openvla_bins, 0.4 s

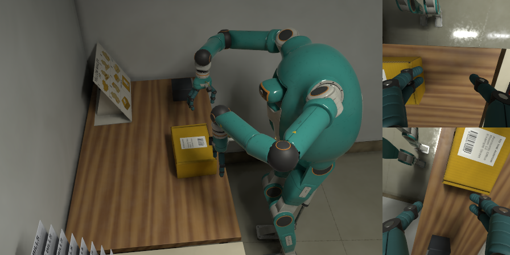R 49 -111 1836, 0 80 60, -90 26 -35, 90, tips 0 -55 146, 12 52 147, -12 53 147. L 111 139 1546, 3 78 62, 8 62 -78, 90, tips 0 54 146, 12 -53 146, -12 -53 147. Base. Camera 1238, -3 -78 -62

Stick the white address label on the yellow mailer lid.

146 90 157 129 110 112 183 128 128 128 128 128 128 128 128 128 128 128 128 128 128 128 182 128 128 128 128 128 128 128 128 128 128 128 128
